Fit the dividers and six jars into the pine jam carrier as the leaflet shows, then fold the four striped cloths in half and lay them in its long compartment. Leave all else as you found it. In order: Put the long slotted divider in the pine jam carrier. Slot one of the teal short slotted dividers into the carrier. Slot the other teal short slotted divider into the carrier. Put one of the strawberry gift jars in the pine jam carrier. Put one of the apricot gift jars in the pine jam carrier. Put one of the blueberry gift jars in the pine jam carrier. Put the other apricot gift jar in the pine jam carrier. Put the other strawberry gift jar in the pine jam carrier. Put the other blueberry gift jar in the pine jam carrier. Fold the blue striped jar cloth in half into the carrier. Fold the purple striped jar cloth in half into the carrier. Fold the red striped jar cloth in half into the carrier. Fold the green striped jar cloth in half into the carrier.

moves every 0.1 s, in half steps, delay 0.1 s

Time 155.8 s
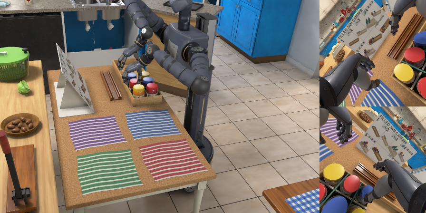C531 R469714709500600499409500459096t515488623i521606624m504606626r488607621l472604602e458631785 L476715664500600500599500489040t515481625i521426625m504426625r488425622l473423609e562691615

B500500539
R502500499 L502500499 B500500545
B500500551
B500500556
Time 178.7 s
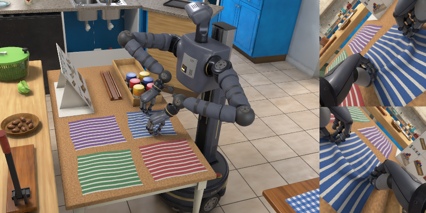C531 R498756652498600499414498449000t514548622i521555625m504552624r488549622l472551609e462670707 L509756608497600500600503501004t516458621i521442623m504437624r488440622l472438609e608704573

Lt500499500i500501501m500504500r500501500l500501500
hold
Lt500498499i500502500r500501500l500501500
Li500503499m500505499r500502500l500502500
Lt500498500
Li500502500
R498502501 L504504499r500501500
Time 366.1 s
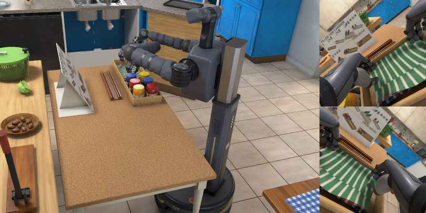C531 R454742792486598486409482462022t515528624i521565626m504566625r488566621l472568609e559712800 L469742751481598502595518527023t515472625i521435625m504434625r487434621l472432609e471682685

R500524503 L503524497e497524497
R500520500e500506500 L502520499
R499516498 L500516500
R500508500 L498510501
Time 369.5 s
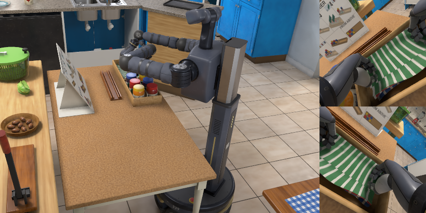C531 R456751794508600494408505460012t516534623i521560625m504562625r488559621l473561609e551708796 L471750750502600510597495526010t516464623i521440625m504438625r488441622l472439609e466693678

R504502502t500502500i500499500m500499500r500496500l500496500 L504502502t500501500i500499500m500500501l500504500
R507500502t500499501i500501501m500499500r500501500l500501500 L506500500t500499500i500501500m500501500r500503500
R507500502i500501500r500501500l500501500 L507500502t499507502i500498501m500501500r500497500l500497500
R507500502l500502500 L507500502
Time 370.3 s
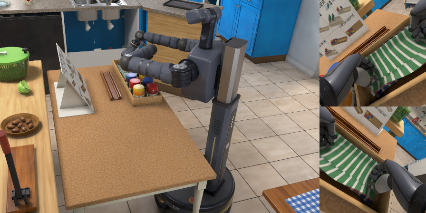C531 R458751794508600494408505460012t515534624i521560625m504561625r488561622l472563609e553709797 L473751751502600509596495526012t515466624i521440625m504440625r488439622l472437609e467694679

R507500502 L507500502
R507500502 L505500503
L504500502
hold
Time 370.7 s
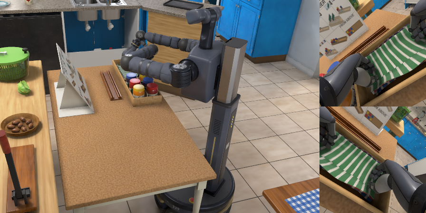C531 R460751795508600494408505460012t515534624i521560625m504561625r488561622l472563609e555709798 L475751752502600509596495526012t515466624i521440625m504440625r488439622l472437609e468694680

R500500500
hold
hold
R499500498503498492500 L500500500503502492500m500500501
R496500498508498482500 L497500500505502482500
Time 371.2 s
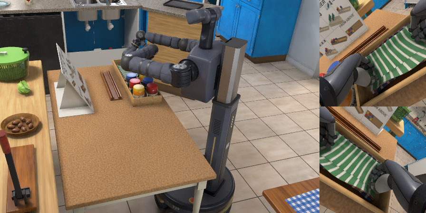C531 R460751795508600494408505460012t515534624i521560625m504561625r488561622l472563609e555709798 L475751752502600509596495526012t515466624i521440625m504440625r488439622l472437609e468694680

R496500498508498482500 L496502498507502481500
R499502498507500486500 L497502497505500485500
R503502500503500492500 L503502500
R505502503 L505502503500500497500m499499500
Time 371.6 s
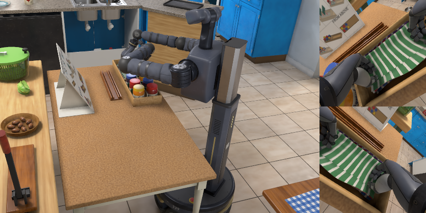C531 R460751795519598499410517460012t515534624i521560625m504560625r488561622l472563609e549706795 L475751752514598513595483524011t515466624i521440625m504440626r488439622l472437609e466696676

R505502503 L505502503
R505502503 L507502502
R505500503 L507502502
R507500502 L507502502
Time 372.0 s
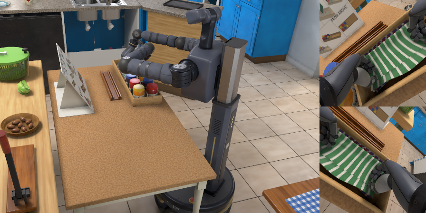C531 R461751795520598499410518460012t515534624i521560625m504561625r488561622l472563609e549706795 L476751752516598513595481524012t515466624i521440625m503440625r488439622l472437609e466696676

R507502502 L507502502
R505502503 L507502502m501500500
R505500503 L507502502
R507500502m500499501 L507502502
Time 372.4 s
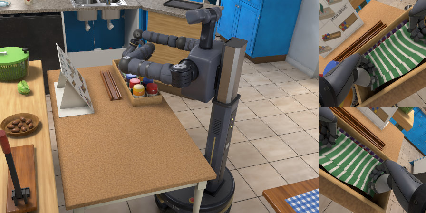C531 R462751796520598499410518460012t515534624i521560625m504561625r488561622l472563609e550706796 L477751752516598513595482524012t515466624i521440625m504439625r488439622l472437609e466696677

R505502503 L505502503
R505502503 L505502503
Rm500499500 L504502502
Lm500501500
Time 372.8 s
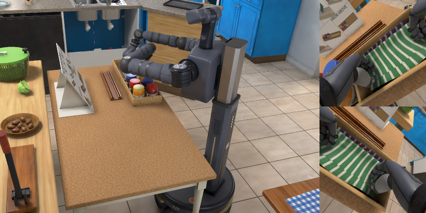C531 R463751796520598499410518460012t515533624i521560625m504560626r488561622l472563609e551706797 L478751753516598513595482524012t515466624i521440625m504439625r488439622l472437609e467697677

Rm500499499
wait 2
R500496500 L501496502
R500490500 L501490502
R500478500500500503500m500501500 L501480502498500501500e501482504
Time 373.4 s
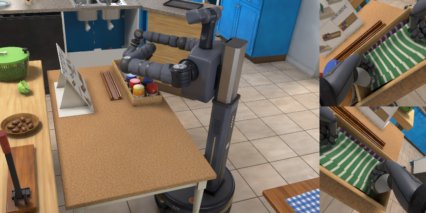C531 R463751796521598499410519460011t515533624i521560625m504560625r488561622l472563609e551706797 L478751753516598513595481524012t515467624i521440625m504440625r488439622l472437609e467696677

R500466500 L500468500498500504500e498460501
R500452500498500504500 L499454498e500446506
R499446498498500504500t500496500i500504500m500504500r500504500l500504500e503490503 L500446497498500504500t500505500i500495500m500495500r500496500l500496500e500450503
R494442500497500505500t500494500i500506500m500505500r500506500l500506500e502472506 L497442497498500507500t500506500i500494500m500494500r500494500l500494500e503446503
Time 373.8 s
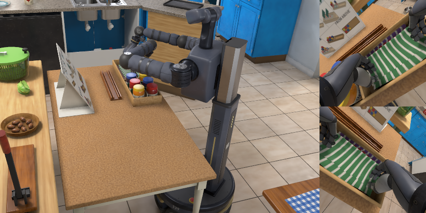C531 R463745796519598499410517460012t515533624i521560625m504560625r488561622l472563609e552703798 L478744753514598513596483524012t515467624i521440625m504440625r488439622l472437609e467689678

R492442499495500507500t500496500i500503500m500503500r500504500l500504500 L496442495499500508500t500504500i500496500m500496500r500496500l500496500e504436499
R491442502495502510500t500491500i500509500m500509500r500509500l500509500 L492442491498498510500t500509500i500492500m500491500r500491500l500491500e507424496
R490444501496502511500t500497500i500503500m500504500r500503500l500503500 L491444489496498511500t500504500i500496500m500496500r500496500l500496500e511428498
R487442501496502511500t500490500i500510500m500510500r500510500l500510500 L491444492496498511500t500511500i500490500m500489500r500490500l500490500e516432500
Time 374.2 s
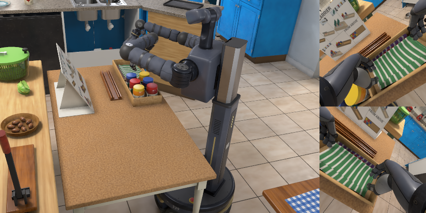C531 R461732796513599496409511460024t515527625i521567625m504567625r488568622l472570610e552698799 L477732752508599512596489525025t515473624i521433625m504433625r488432622l472430610e468676678

R487446501495500510500t500497500i500503500m500503500r500503500l500503500 L492446491496500511500t500503500i500497500m500497500r500497500l500497500e516440497
R487454501495500510500t500490500i500510500m500510500r500510500l501509500 L492452491497500508500t500510500i500490500m500490500r500490500l500490500e512456495
R490464501497500508500t500497500i500502500m500502500r500502500l500502500 L493462492498500507500t500503500i500497500m500497500r500497500l500497500
R493476501t500490500i500509500m500509500r500509500l500509499 L493476495498500504500t500509500i500491500m500492500r500492500l501492499
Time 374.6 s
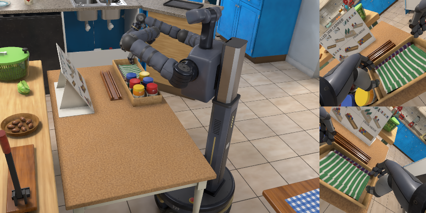C531 R458721796505600493408502460041t515519625i521575625m504575625r488576622l472578610e551694799 L475721750500600509597498526042t515482624i521425625m504424625r487424622l472421610e471663677

R497484500498500501500 L497486497498500504500e507480499
L499492498r500495500
R500498500 Lm500498500
hold
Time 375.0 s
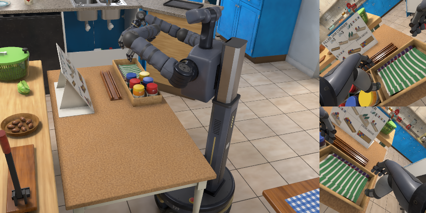C531 R457717796503600492408500460059t515510625i521584625m504584625r487584622l472586609e551692799 L474717749497600508597501526059t515490624i521416625m504417625r487416622l473414609e472659677

hold
R499506498500500503500t500501500m500499500r500499500l500499500 L497506500t500499500i500501500m500501500r500501500
R499510498t500503500i500497500m500497500r500497500l500497500 L497510500498498501500t500497500i500503500m500503500r500503500l500503500
R497520497498502504500t500506500i500498500m500499500 L496518501498498504500t500495500m500501500
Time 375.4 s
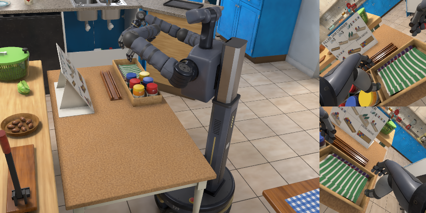C531 R457717796503600492408499460059t515510625i521584625m504584625r487585622l472586609e551693799 L474717749497600508597501526060t515490624i521416625m504416625r487415622l473413609e472660677

R495528494497502505500t500503500i500497500m500497500r500497500l500496500 L494528502498500507500t500497500i500503500m500503500r500503500l500504500
R493540492497500508500t500504500i500495500m500495500r500496500l500496500 L491540502498500510500i500501500m500501500r500505500l500504500
R492546491495500510500i500497500m500498500r500494500l500495500 L489548502498500510500t500494500i500503500m500503500r500506500l500505500
R492552491495502510500i500497500m500497500r500497500l500496500 L487552501498500510500t500496500i500505500m500505500r500505500l500505500
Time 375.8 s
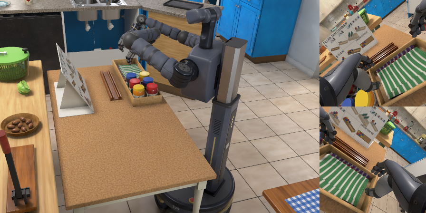C531 R456723795498599490408495461051t515514625i521580625m504580625r488580622l472581609e553698799 L472723749492599507596506527053t515487624i521419625m504419625r487420622l473418609e472663679

R492552491496502511500t500504500i500495500m500495500r500495500l500494500 L487552501496498511500t500493500i500509500m500509500r500505500l500506500e506522519
R492552491496500511500t500504500i500495500r500495500l500494500 L487550501496498511500t500496500i500505500m500505500r500505500l500506500
R492550491495500510500t500505500i500495500m500495500r500495500 L489550502498500510500t500496500i500505500m500505500r500505500e500536516
R493552492497502508500t500505500i500495500m500495500r500496500 L493552501499500508500t500497500i500504500m500504500e495554512
